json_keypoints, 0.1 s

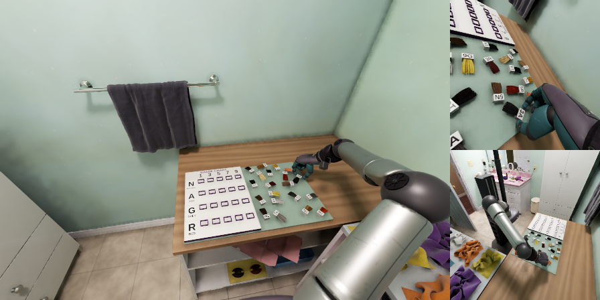R 599 -259 33, 0 0 -100, 74 67 0, 16, tips 15 25 124, 15 68 125, 7 43 74, -10 40 66, -22 39 60. Base. Camera 29 145 639, 79 -6 -61, -7 -100 0
{"arm": {"points": [598.7, -259.1, 152.5, 585.4, -270.9, 32.5, 612.0, -246.7, 32.6], "thumb": [15.0, 24.9, 124.0], "index": [15.3, 68.4, 125.2], "middle": [6.6, 43.3, 74.4], "ring": [-10.0, 40.0, 66.1], "little": [-21.6, 39.0, 59.6]}, "base": [0.0, 0.0, 0.000]}

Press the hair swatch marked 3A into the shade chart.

{"arm": {"points": [598.6, -258.7, 148.6, 587.5, -268.6, 28.6, 609.8, -248.3, 28.7], "thumb": [15.0, 28.9, 124.0], "index": [15.3, 64.4, 125.2], "middle": [6.6, 43.2, 74.5], "ring": [-10.0, 40.0, 66.2], "little": [-21.0, 39.0, 58.8]}}
